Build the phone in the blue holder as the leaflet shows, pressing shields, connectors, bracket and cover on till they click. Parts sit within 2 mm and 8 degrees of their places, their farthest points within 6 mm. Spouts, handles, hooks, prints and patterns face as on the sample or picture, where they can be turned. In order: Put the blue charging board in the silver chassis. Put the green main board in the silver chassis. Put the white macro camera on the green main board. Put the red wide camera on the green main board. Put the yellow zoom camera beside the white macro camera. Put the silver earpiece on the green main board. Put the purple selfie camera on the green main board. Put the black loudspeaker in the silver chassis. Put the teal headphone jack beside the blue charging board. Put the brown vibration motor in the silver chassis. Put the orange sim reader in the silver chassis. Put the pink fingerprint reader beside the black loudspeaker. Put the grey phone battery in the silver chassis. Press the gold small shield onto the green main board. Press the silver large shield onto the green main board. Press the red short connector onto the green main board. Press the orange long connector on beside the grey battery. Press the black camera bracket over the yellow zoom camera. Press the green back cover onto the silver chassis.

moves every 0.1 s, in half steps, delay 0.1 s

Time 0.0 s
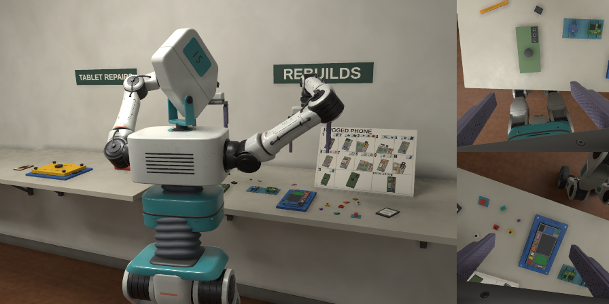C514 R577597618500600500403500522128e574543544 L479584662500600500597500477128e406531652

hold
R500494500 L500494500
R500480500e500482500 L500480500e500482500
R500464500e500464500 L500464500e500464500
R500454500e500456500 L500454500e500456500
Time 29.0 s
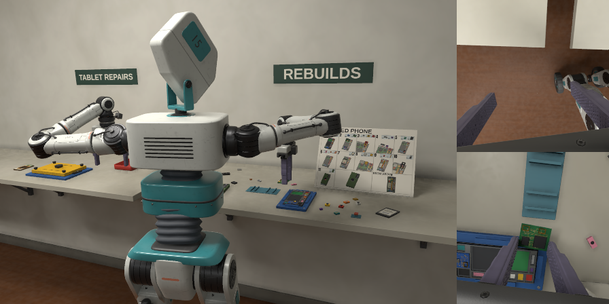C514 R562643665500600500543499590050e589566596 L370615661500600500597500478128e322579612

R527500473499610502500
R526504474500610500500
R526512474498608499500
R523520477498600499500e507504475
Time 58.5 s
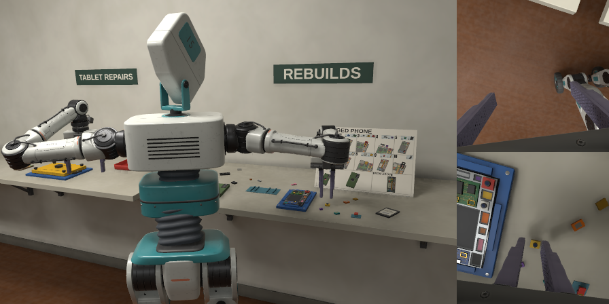C514 R598649628500600501595500469028e585580553 L350615637500600500600500503128e317580577

hold
R500500500
hold
R500500500500500500484
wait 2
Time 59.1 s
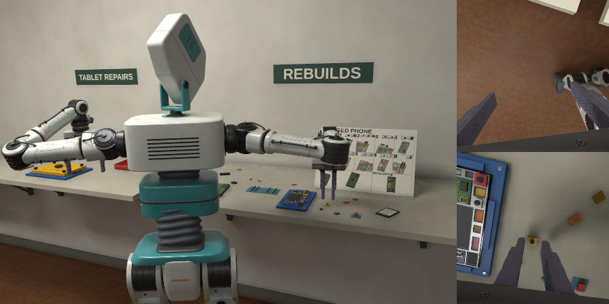C514 R598649626500600500595500467028e584580553 L350615637500600500600500503128e317580577

hold
hold
hold
R500502500
R498514499
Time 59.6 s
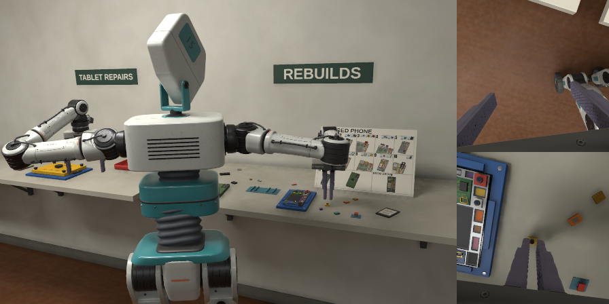C514 R598650626500600500595500467012e584580553 L350615637500600500600500503128e317580577

R498526499500502500500
R498526499
R498520499500502500500
R498512499
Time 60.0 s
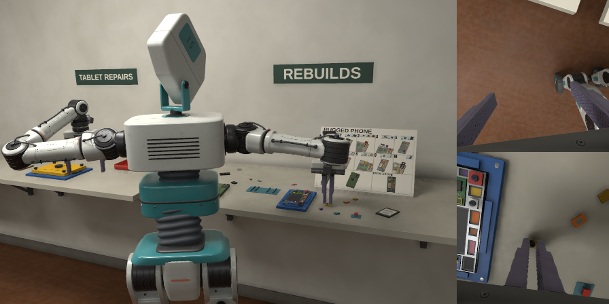C514 R598654626500600500594500466012e584580553 L350615637500600500600500503128e317580577

R500508500
hold
hold
R500504500500500500495
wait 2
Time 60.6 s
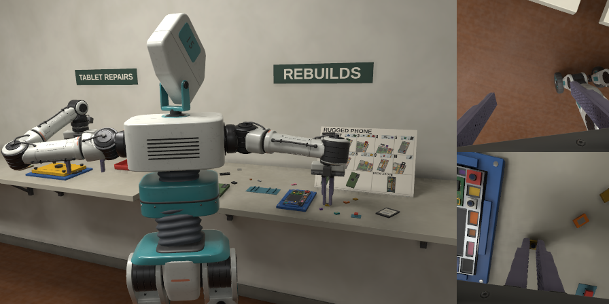C514 R598655626500600500594500466012e584580553 L350615637500600500600500503128e317580577

hold
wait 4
R503498499
R503488499
R500472500e499504502
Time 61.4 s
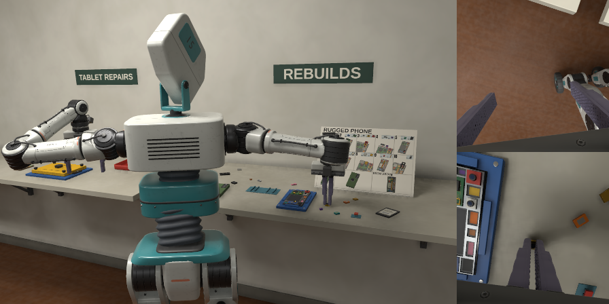C514 R598655626500600500594500466008e584580553 L350615637500600500600500503128e317580577

R496460505e500504500
R487454520e507500514
R474458539499502502500e516496538
R457474569499504502500e526490561
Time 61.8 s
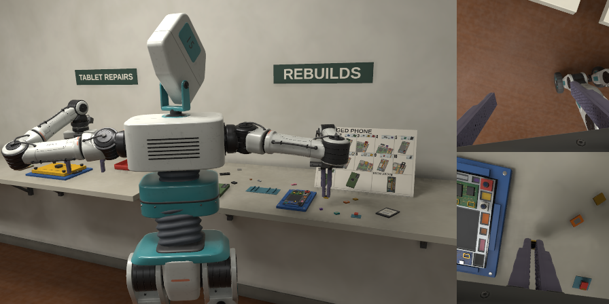C514 R596646629500600500594500466008e585581554 L350615637500600500600500503128e317580577

R445494587500506500500e529490584
R442510588500506500500
R450518576500506500500
R466518548
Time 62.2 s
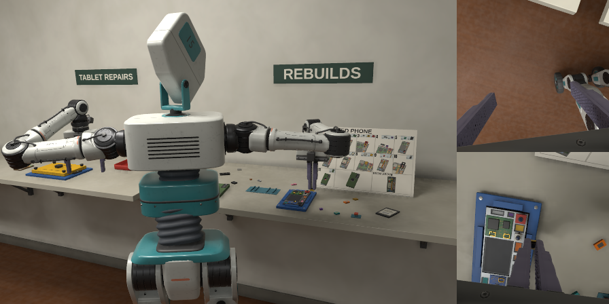C514 R586645645500600500593500462008e590578570 L350615637500600500600500503128e317579577

R484512526
R493504510
hold
R500500500
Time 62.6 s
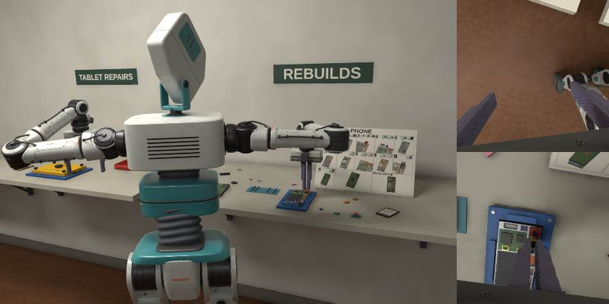C514 R581648652500600499592500461008e592576578 L350615637500600500600500503128e317579577

hold
hold
R501508498
R501516498500502500500
R500516500
